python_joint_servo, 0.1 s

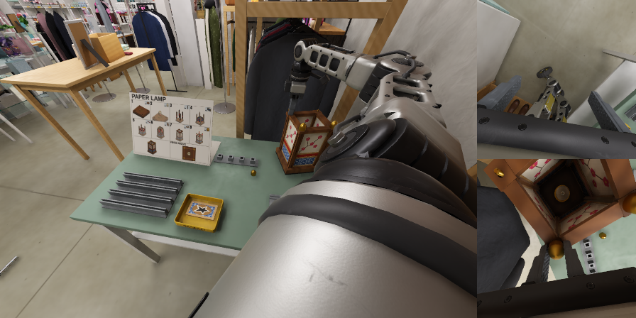R joints 27 90 -25 63 89 -91 127, 318 -670 251, 0 0 -100, -44 90 0, 24. L joints 110 105 -86 132 103 -111 81, 240 400 331, 0 0 -100, 79 -62 0, 110. Torso joints 458. Base. Head -50 45. Camera 92 -62 574, 46 -54 -71, -77 -64 0
right.servo_j([0.468, 1.569, -0.435, 1.095, 1.551, -1.596, 2.210])
right.gripper.move(0.024)
left.servo_j([1.920, 1.826, -1.497, 2.304, 1.791, -1.933, 1.419])
left.gripper.move(0.110)
torso.move(0.458)
base.move(0.000, 0.000, 0.000)
head.move(-0.872, 0.784)

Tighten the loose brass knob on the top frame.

right.servo_j([0.467, 1.569, -0.436, 1.095, 1.552, -1.594, 2.219])
right.gripper.move(0.000)
head.move(-0.869, 0.784)
